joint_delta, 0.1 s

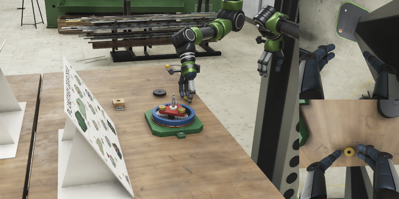R joints -26 -8 101 35 -72 117, 381 -5 18, 0 0 -100, -10 -99 0, 40, tips 0 -29 145, 12 28 146, -12 28 147. L joints -79 -38 136 40 -95 98, 39 64 112, -1 0 -100, -97 -24 0, 70, tips 0 44 146, 12 -42 147, -12 -44 146. Torso joints 761. Base. Camera 1010 1247 622, -32 -86 -41, -94 35 0

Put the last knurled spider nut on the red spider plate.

R500500499501497496501t500501500i500500500m500500500 L500500500500500500501t500500500i500499500m500499500 B500500500
